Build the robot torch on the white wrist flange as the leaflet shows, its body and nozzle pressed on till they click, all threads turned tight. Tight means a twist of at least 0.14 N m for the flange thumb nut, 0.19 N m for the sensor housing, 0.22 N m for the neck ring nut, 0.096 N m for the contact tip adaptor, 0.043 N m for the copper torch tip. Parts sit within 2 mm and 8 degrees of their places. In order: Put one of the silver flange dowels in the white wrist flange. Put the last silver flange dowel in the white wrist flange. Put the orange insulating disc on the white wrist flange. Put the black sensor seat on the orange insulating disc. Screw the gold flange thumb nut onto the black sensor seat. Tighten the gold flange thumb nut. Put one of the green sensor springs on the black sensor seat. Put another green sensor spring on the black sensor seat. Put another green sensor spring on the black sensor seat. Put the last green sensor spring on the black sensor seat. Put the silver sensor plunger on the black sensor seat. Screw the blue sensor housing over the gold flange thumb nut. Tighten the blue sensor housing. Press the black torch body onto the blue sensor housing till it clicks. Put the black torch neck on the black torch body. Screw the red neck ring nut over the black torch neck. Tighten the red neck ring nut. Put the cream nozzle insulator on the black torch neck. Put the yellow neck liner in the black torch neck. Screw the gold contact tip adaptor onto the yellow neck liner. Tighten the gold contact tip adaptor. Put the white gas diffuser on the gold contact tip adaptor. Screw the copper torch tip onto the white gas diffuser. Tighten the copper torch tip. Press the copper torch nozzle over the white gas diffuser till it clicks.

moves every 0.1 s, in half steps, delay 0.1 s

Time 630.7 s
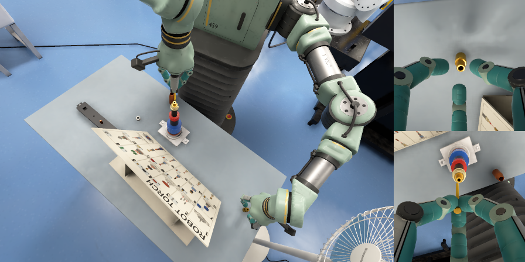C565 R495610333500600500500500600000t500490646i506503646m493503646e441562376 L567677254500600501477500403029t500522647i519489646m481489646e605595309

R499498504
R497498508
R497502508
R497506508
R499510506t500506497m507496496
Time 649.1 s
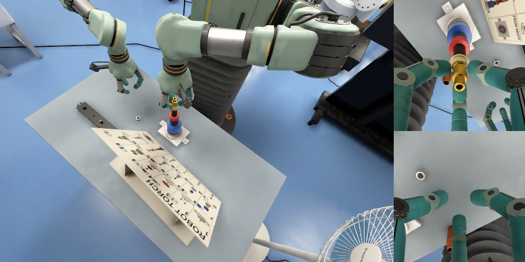C565 R449659366500600500527500596030t500477646i520512647m481511647e405595420 L495630333500600500446500416023t500519646i517490646m483490647e563559321

L502498502500352500500
L502498502500352500500
L502496502500352500500
L504496501500352500500
L504496501500352500500
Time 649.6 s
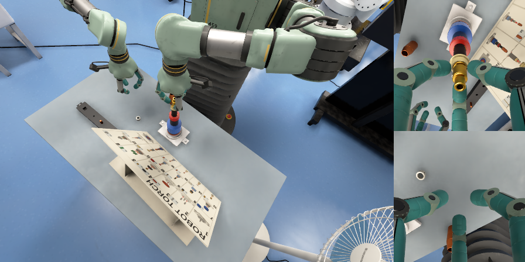C565 R449659366500600500527500596030t500477646i520512647m481511647e405595420 L495630333500600500530500405023t500519646i517490646m483490647e563561320

L504498501500352500500e498506498
L502498502500352500500
L502498502500358500500t500496500i497502500m504502500
L502498502500390500500t500495500
L502498502500428500500i497502500m504502500
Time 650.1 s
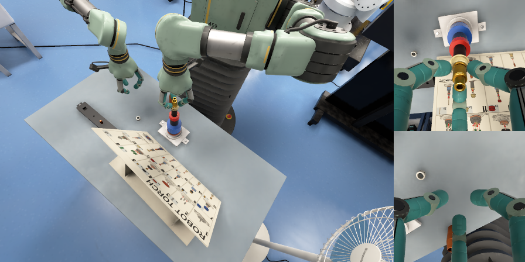C565 R449659366500600500527500596030t500477646i520512647m481511647e405595420 L495630333500600500598500480020t500518647i516491646m484491647e564562320

L504498499500462500500t500495500i496502500m505502500
Lt500501500m501500500
Lt500501500i496502501
L502498502t500494497i494503497m507505496
Lt500488495i489506493m513508492
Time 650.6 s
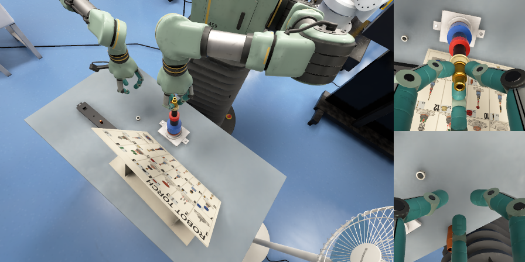C565 R449659366500600500527500596030t500477646i520512647m481511647e405595420 L495630332500600500600500503015t500516647i513493647m486491647e564562319

Lt500490496i491505494m511507494
Lt500490496i490506494m513508493
L502498502500534500500i489506494
L502498502500580500500
L502498502500622500500t500490495
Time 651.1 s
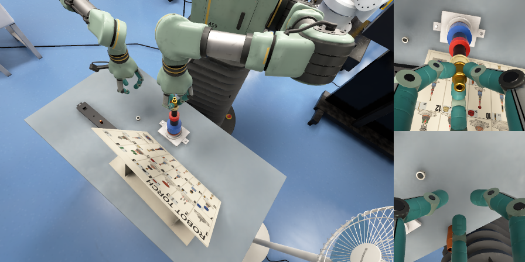C565 R449659366500600500527500596030t500477646i520512647m481511647e405595420 L495630333500600500600500497012t500514647i512493646m488492646e564562319

L502498502500646502500
L502498502500656502500t500489495i489508493m515507492
L504498501500660502500t500488494i487509492m517508491
L504498501500660500500t500487493i486510490m518509489
L504498501500660500500m519509489
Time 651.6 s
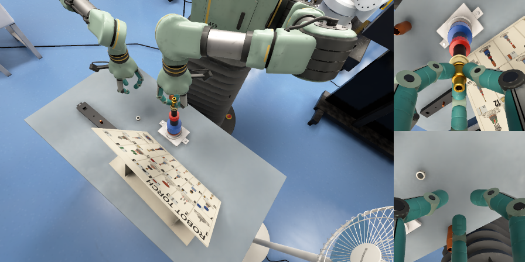C565 R449659366500600500527500596030t500477646i520512647m481511647e405595420 L495630333500600500555500416011t500513646i511492646m488493646e564561320

L502498502500662500500
L502496502500662500500
L502496502500662500500
L502496502500660502500
L504498501500660502500
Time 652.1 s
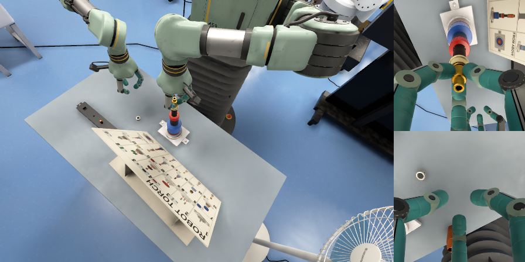C565 R449659366500600500527500596030t500477646i520512647m481511647e405595420 L495631332501600500453500411011t500513646i511493646m488492646e563559321

L504498501500660502500
L504498501500662500500
L502498502500662500500
L502498502500662500500
L502496502500660500500
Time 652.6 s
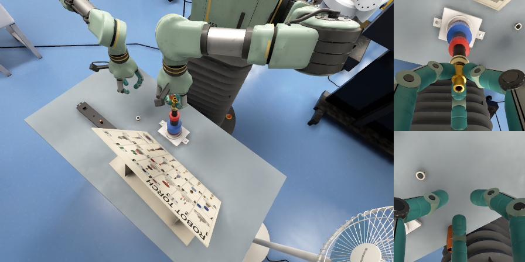C565 R449659366500600500527500596030t500477646i520512647m481511647e405595420 L495631333500600500400500498011t500513646i511493646m488492646e563558321

L504496501500660500500
L504498501500660500500
L504498501500662500500
L502498502500662502500t500487493i486510491m519508489
L502498502500662502500
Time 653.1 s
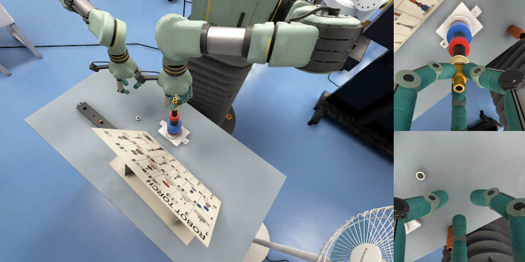C565 R449659366500600500527500596030t500477646i520512647m481511647e405595420 L495631333500600500440500580011t500513646i511493646m488492646e563558322

L502498502500660500500
L504498501500660500500
L504498501500660500500
L502498502500662500500
L502498502500660500500
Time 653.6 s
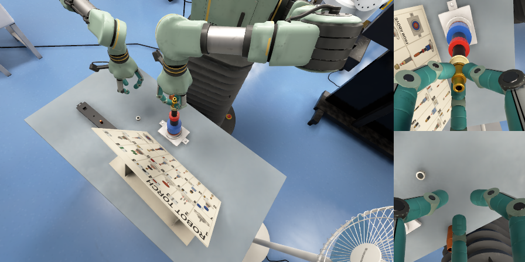C565 R449659366500600500527500596030t500477646i520512647m481511647e405595420 L495631333500600500550500587011t500513646i511493646m488492646e563557322

L502498502500628500500
L502496502500582500500
hold
Lt500490495i490508494m516506491
Lt500491495i492507495m515505492
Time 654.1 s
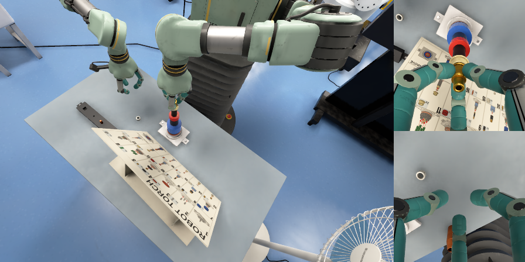C565 R449659366500600500527500596030t500477646i520512647m481511647e405595420 L495631333500600500593500537011t500513646i511493646m488492646e563557322

hold
L504498501t500492496i491506495m513506493
L504498501500496500500t500496498i495503498m505503497
L504498501500492500500t500501500i499500500m499501500
L502498502500462500500t500502500i501499500m498500500
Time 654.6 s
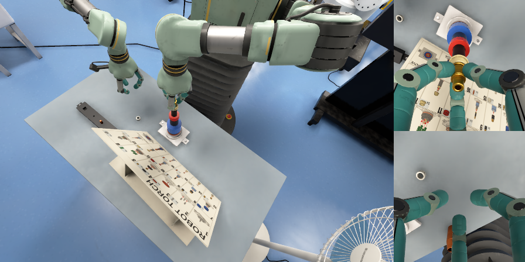C565 R449659366500600500527500596030t500477646i520512647m481511647e405595420 L495631333500600500593500536012t500513646i513493646m489490646e563557322

L502498500500420500500t500503500i502498500m498499500
L502498502500384500500t500503500i503498500m497498500
L502498502500364500500
L504496501500356500500t500502500m498499500
L504496501500354500500t500502500m498501500
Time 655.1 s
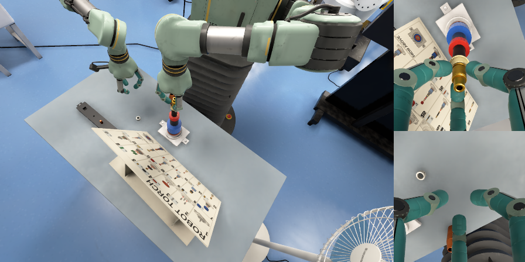C565 R449659366500600500527500596030t500477646i520512647m481511647e405595420 L495631333500600500557500582020t500517646i516491646m485489647e563557322

L504496499500352500500t500502500
L502498502498352500500i501499500
L502498502498352500500
L502498502498352500500m499500500
L502498502500352502500
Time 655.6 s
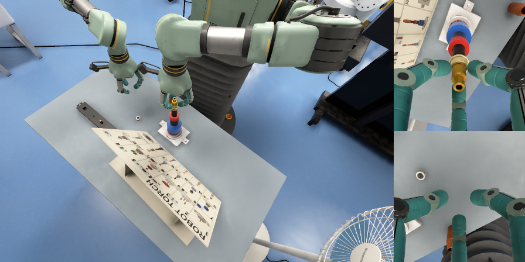C565 R449659366500600500527500596030t500477646i520512647m481511647e405595420 L495631333500600500464500593023t500520646i517490647m484490647e563558322

L504498501500352502500
L504498501500352500500
L504498501500352500500
L502498502500352500500
L502498502500352500500
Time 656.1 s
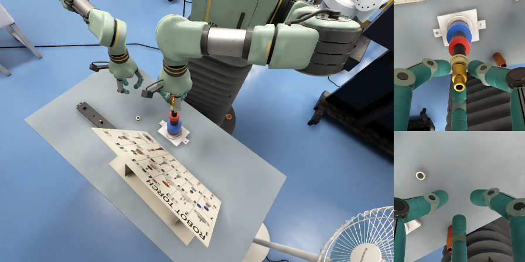C565 R449659366500600500527500596030t500477646i520512647m481511647e405595420 L495631333500600500403500522024t500520646i517490647m483490647e563558321

L502496502500352500500
L502496502500352500500
L502496502500352500500
L502498502500352500500
L504498501500352500500
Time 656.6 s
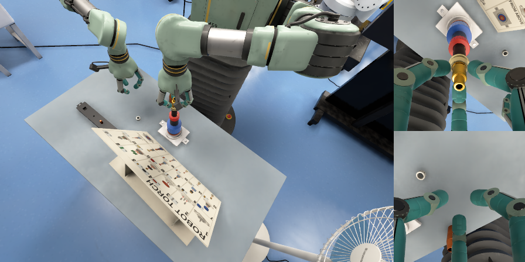C565 R449659366500600500527500596030t500477646i520512647m481511647e405595420 L495630333500600500427500432024t500520646i517490647m483490647e564559321

L504498501500352500500
L504498501500354498500
L502498502500354498500
L502498502500352500500e494504501
L502498502500352500500
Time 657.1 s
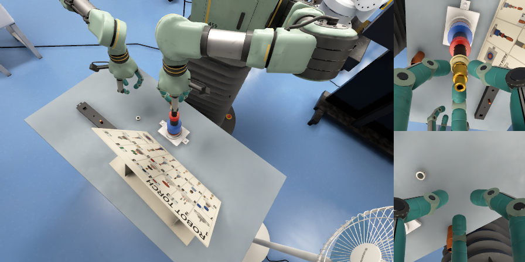C565 R449659366500600500527500596030t500477646i520512647m481511647e405595420 L495631333500600500515500401024t500520646i517490647m483490647e564561320

L502498502500352500500
L504498499500352500500
L502498500500352500500
L502498502500352500500t500499500i499501500m501501500
L502496502500378500500t500496500i496503500m504503500
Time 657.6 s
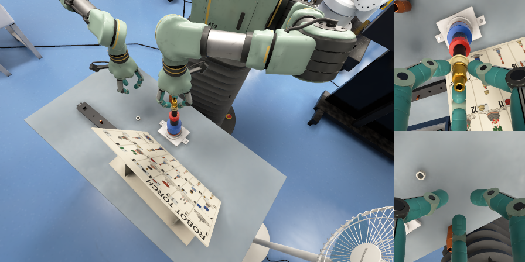C565 R449659366500600500527500596030t500477646i520512647m481511647e405595420 L495631332500600500586500449024t500520646i517490647m483490647e564561320

L502496502500416500500
L504498501500454500500t500496500i496503500m504503500
L504498501t500496500i495503500m505503500
Lt500498500m505503500
Li498501499m503501499
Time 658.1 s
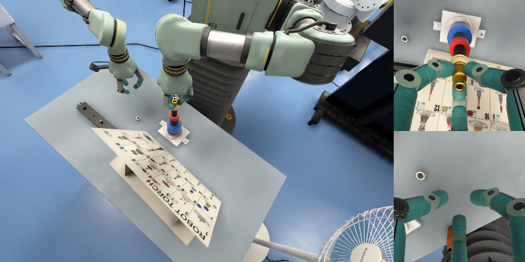C565 R449659366500600500527500596030t500477646i520512647m481511647e405595420 L495631333500600500600500503015t500515647i513493647m487492647e564562320

Lt500494496i491505494m509505494
Lt500488494i485508490m515509490
Lt500486492i482510488m518510488
L502498502498534500500t500487493i483509489
L502496502498580500500i484510490
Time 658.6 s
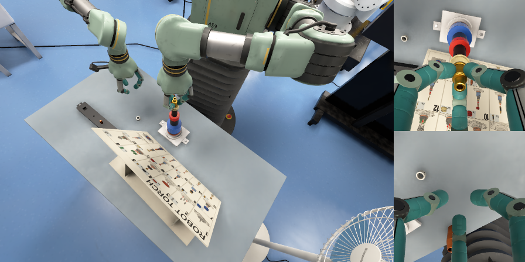C565 R449659366500600500527500596030t500477646i520512647m481511647e405595420 L495631333500600501600500504011t500514646i511493646m488493646e564563320

L502496502500622500500t500488494
L502496502500646500500
L502496502500656500500
L504496501500660500500
L504496501500660500500
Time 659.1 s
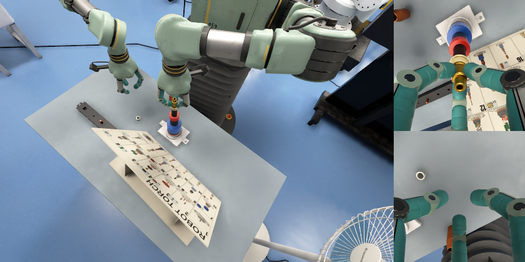C565 R449659366500600500527500596030t500477646i520512647m481511647e405595420 L495631333500600500571500430011t500514646i512494646m488493646e563561320

L504496501500662500500
L502498502500662500500
L502498502500662500500
L502498502500660500500
L502496502500660500500
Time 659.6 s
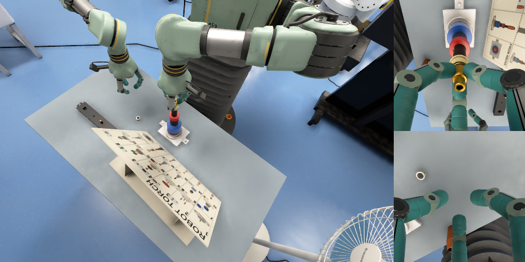C565 R449659366500600500527500596030t500477646i520512647m481511647e405595420 L495631333500600500473500404011t500514646i512494646m488493646e563560321

L502496502500660500500
L504496501500662500500
L504498501500662500500
L504498501500662500500
L504498501500660500500
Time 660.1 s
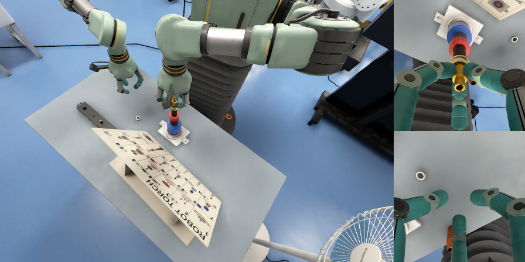C565 R449659366500600500527500596030t500477646i520512647m481511647e405595420 L495631333500600500403500476011t500514646i512494646m488493646e563558321

L502496502502660500500
L502496502502662500500
L502498502500662500500
L502498502500662500500m516510490
L504498501500660500500
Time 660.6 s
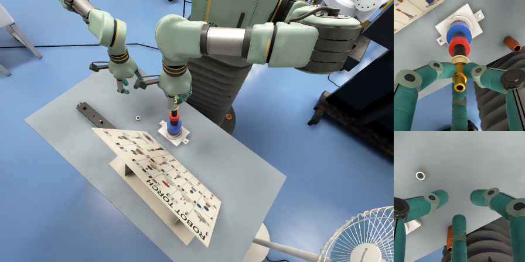C565 R449659366500600500527500596030t500477646i520512647m481511647e405595420 L495631333500600500432500573011t500514646i512494646m488493646e563558322

L504498501500660500500
L502498502500660500500
L502498502500662500500
L502498502502662500500
L504498501502662500500
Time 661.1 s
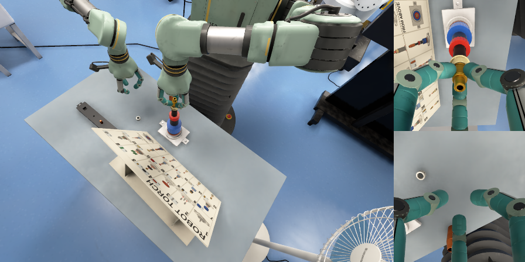C565 R449659366500600500527500596030t500477646i520512647m481511647e405595420 L495631333500600500531500595011t500514646i511494646m488494646e563557322

L504498501502660500500
L504498501500628500500
L502498502500582500500
hold
hold
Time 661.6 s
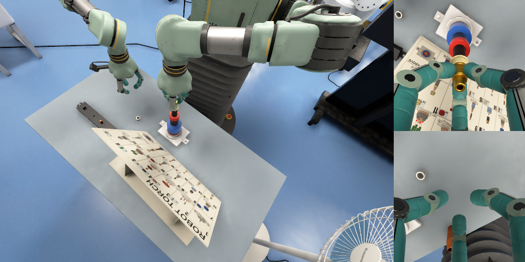C565 R449659366500600500527500596030t500477646i520512647m481511647e405595420 L495631333500600500591500542011t500514646i511494646m488494646e563557322

hold
hold
L504496501500496500500t500489495i486509492m515509491
L504496501500486500500t500495498i493504497m507504497
L504496501500448500500t500501500i501500500m499500500
L504496501500408502500t500502500i501499500m498499500
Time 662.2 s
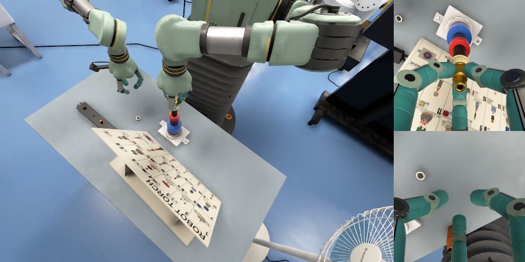C565 R449659366500600500527500596030t500477646i520512647m481511647e405595420 L495631333501600500593499538011t500514646i512494646m488494646e563557322

L502498502500376500500t500503500i502498500m497499500
L502498502500362500500t500503499i502498499m497499499
L502498502500356500500t500502500
L502498502498354500500
L504498499498352500500i502499500m498499500
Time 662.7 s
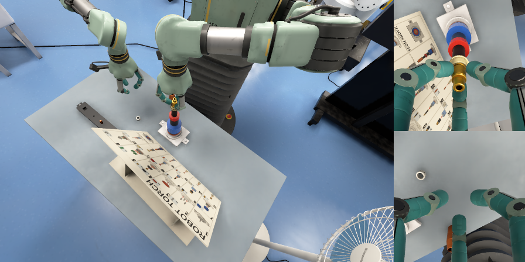C565 R449659366500600500527500596030t500477646i520512647m481511647e405595420 L495631333500600501544499590019t500518646i515492646m485492646e563557322

L504498499498352500500t500501501i502499501
L504498501500352500500i502499501m499499501
L502498502500352500500i501499501
L502498502500352500500
L502496502498352500500
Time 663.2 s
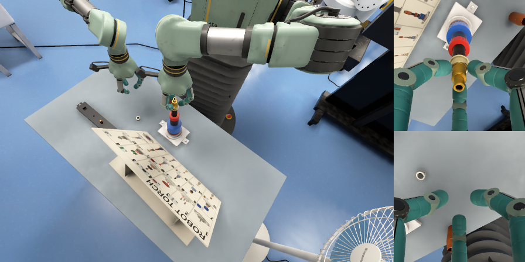C565 R449659366500600500527500596030t500477646i520512647m481511647e405595420 L495631333500600500450500587023t500519647i517491646m483490647e563558322

L502496502498352500500
L502496502498352500500
L502498502500352500500
L504498501500352502500
L504498501500352502500
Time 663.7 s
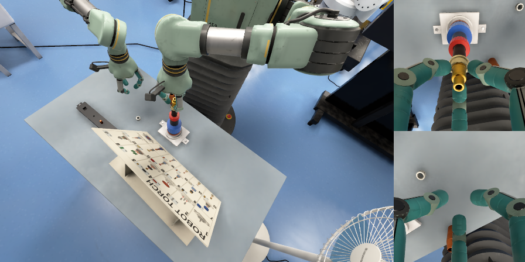C565 R449659366500600500527500596030t500477646i520512647m481511647e405595420 L495631333500600500400500507023t500519647i517490647m483490647e563559321

L504498501500352500500
L502498502500352500500
L502498502500352500500
L502498502500352500500
L502498502500352500500
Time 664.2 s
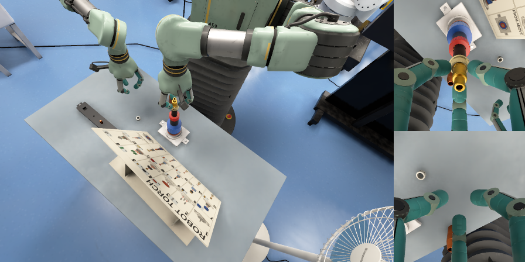C565 R449659366500600500527500596030t500477646i520512647m481511647e405595420 L495631332500600500438500421023t500519647i517490647m483490647e564560321

L504498501500352500500
L502498502500352500500
L502498502500352500500
L502496502500352500500e496502501
L502496502500352500500
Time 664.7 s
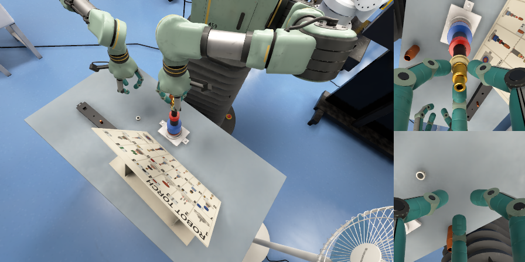C565 R449659366500600500527500596030t500477646i520512647m481511647e405595420 L495631333500600500531500405023t500519647i517490647m483490647e564561320

L504496501500352500500
L504498501500352500500
L504498501500358500500t500495500i496502500m504502500
L502498502500388500500t500494500m505503500
L502498502500426500500t500494500i495503500
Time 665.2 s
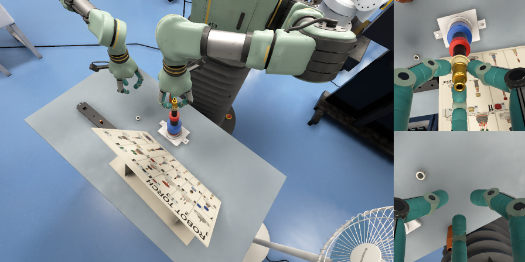C565 R449659366500600500527500596030t500477646i520512647m481511647e405595420 L495631333500600500596500472022t500519647i517491647m483491647e564562320

L502498502500462500500t500494500i495503500m505503500
Lt500499500i495503500m501500500
Lt500495497i495502497m505503497
Lt500490494i489506492m512508492
Lt500485491i483509488m518511488
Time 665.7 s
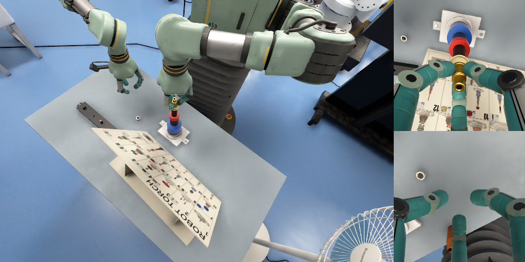C565 R449659366500600500527500596030t500477646i520512647m481511647e405595420 L495631333500600500600500504013t500514648i512493648m487492647e564562320

Li482510489m518511489
L502496502500508500500t500486493
L502496502500548500500
L502496502500594500500m517511489
L504496499500632500500
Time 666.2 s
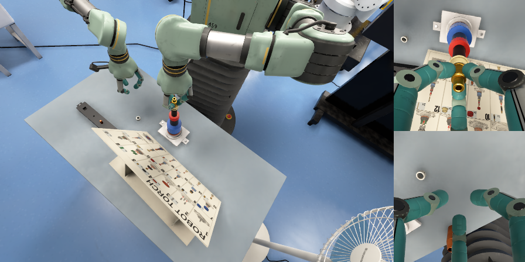C565 R449659366500600500527500596030t500477646i520512647m481511647e405595420 L495631333500600500600500499011t500513646i512493646m488493646e563562320

L504496501500650502500
L504496501500656502500
L504496501500660500500
L502496502500660500500
L502496502500662500500
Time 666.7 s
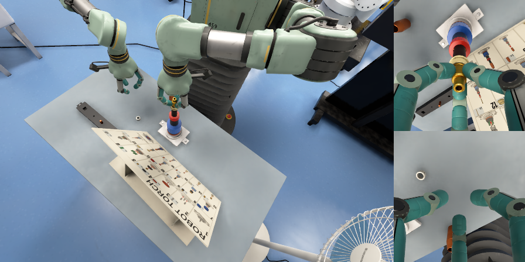C565 R449659366500600500527500596030t500477646i520512647m481511647e405595420 L495631332500600500559500419011t500513646i511493646m488494646e564561320

L502496502500662500500
L502498502500662500500
L502498502500662500500
L502498502500662500500
L504496501500662500500
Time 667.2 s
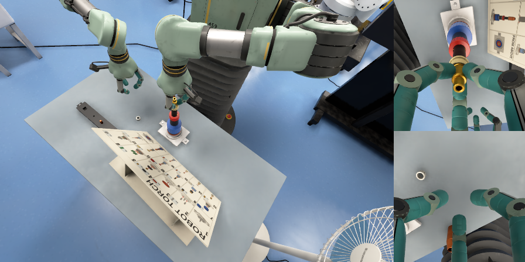C565 R449659366500600500527500596030t500477646i520512647m481511647e405595420 L495631332500600500467500405011t500513646i511493646m488494646e563559321

L504496501500660500500i484511490m518509489
L504496501500660500500
L502498502500660502500
L502498502500662500500
L502498502500662500500
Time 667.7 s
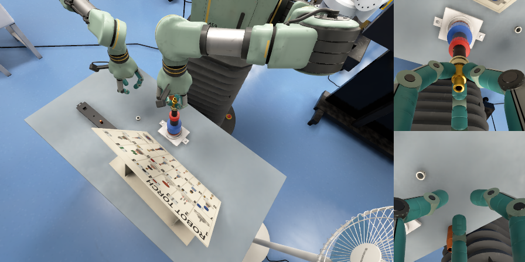C565 R449659366500600500527500596030t500477646i520512647m481511647e405595420 L495631332500600500400500493011t500513646i512493646m488493646e563558322

L504496501500662500500
L502496502502662500500
L504498501502662500500
L502498502500662500500
L504498501500662500500
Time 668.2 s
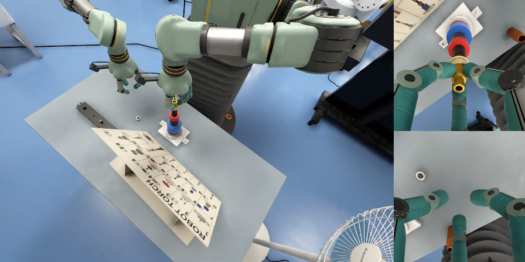C565 R449659366500600500527500596030t500477646i520512647m481511647e405595420 L495631333500600500437500578011t500513646i512493646m488493646e563558322

L504498501500662500500
L504498501500660500500
L502498502500660500500
L502498502500660500500
L502498502500654500500
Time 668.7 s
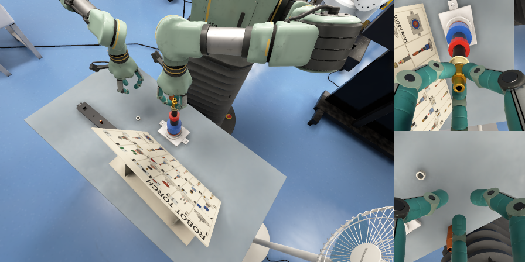C565 R449659366500600500527500596030t500477646i520512647m481511647e405595420 L495631333500600500547500588011t500513646i512493646m488493646e563557322

L504498501500614500500
L504496501500568500500
hold
hold
hold
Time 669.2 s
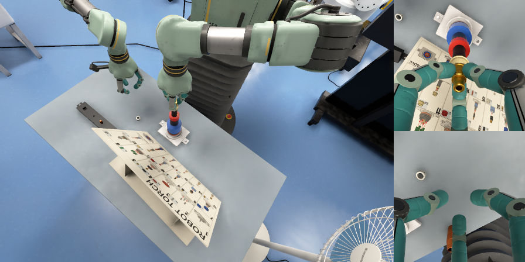C565 R449659366500600500527500596030t500477646i520512647m481511647e405595420 L495631333500600500593500538011t500513646i512493646m488493646e563557322

hold
L502496502500496500500t500490495i488508492m513508492
L502496500500486500500t500496499i496503498m505503498
L502496500500450500500t500501500i501500500m499500500
L502496502500410500500t500502500i502499500m498499500
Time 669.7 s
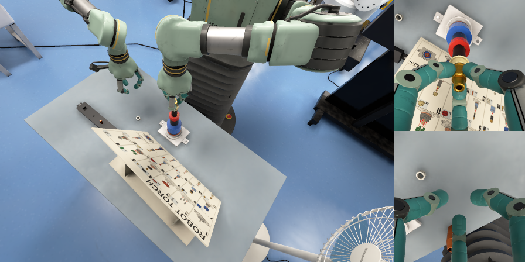C565 R449659366500600500527500596030t500477646i520512647m481511647e405595420 L495631332500600500592500539012t500514647i512493646m488493647e563557322

L502496502500378500500t500503500i502498500m497498500
L502498502500362500500t500504499i503497499m496498499
L502498502500356502500t500504500i503497500m496498500
L504498501500354502500m498499500
L504498501500352500500
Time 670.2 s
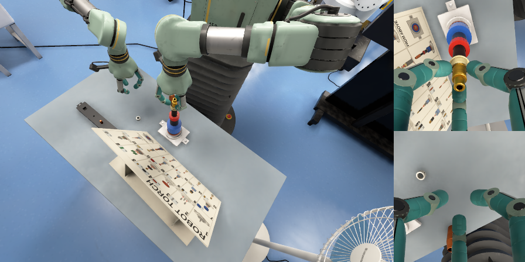C565 R449659366500600500527500596030t500477646i520512647m481511647e405595420 L495631333500600500536500593022t500519647i516490646m483490646e563557322

L504498501500352500500t500501500i501500500
L502498502500352500500
L502498502498352500500
L502498502498352500500
L502496502500352500500
